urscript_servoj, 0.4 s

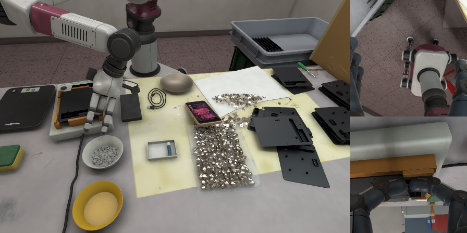R joints 117 95 66 120 70 106 -115, 340 -568 63, -34 -39 -85, 77 -64 -1, 3, tips 0 -12 129, 23 93 137, 0 9 131, -23 92 138. L joints 149 47 75 110 121 96 -29, 500 209 323, 0 0 -100, 0 -100 0, 126, tips 0 76 145, 23 -74 147, 0 -74 147, -23 -74 147. Torso joints 120. Camera 787 -799 489, -38 59 -72, 82 57 4
servoj([2.0386, 1.6515, 1.1499, 2.0894, 1.2164, 1.8570, -1.9985]) # right
rq_move(249) # right
set_thumb([0.000, -0.012, 0.129]) # right
set_index([0.023, 0.093, 0.137]) # right
set_middle([0.000, 0.009, 0.131]) # right
set_ring([-0.023, 0.092, 0.138]) # right
servoj([2.5955, 0.8193, 1.3096, 1.9255, 2.1134, 1.6672, -0.5016]) # left
rq_move(0) # left
set_thumb([0.000, 0.076, 0.145]) # left
set_index([0.023, -0.074, 0.147]) # left
set_middle([0.000, -0.074, 0.147]) # left
set_ring([-0.023, -0.074, 0.147]) # left
set_torso([0.120])

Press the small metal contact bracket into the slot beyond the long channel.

servoj([2.0716, 1.7440, 1.1770, 2.1001, 1.2503, 1.7783, -2.0797]) # right
rq_move(255) # right
set_thumb([0.000, -0.010, 0.127]) # right
set_index([0.023, 0.094, 0.136]) # right
set_middle([0.000, 0.004, 0.128]) # right
set_ring([-0.023, 0.091, 0.138]) # right
